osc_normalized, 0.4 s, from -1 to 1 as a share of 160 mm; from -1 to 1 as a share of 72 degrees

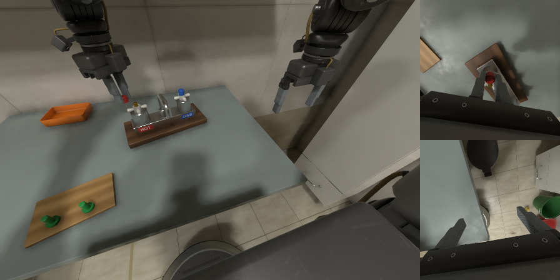R 399 -377 118, 0 0 -100, 0 -100 0, 110. L 569 103 137, 0 -1 -100, 83 -56 0, 20. Base. Head -18 45. Camera 127 -26 342, 67 -22 -71, -31 -95 0

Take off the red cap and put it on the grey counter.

[0.000, 0.000, 0.000, 0.000, 0.000, 0.000, -1.00, 0.149, 0.399, -0.382, 0.000, 0.000, 0.000, 0.99, 0.000, 0.000, 0.000, 0.000, 0.000]
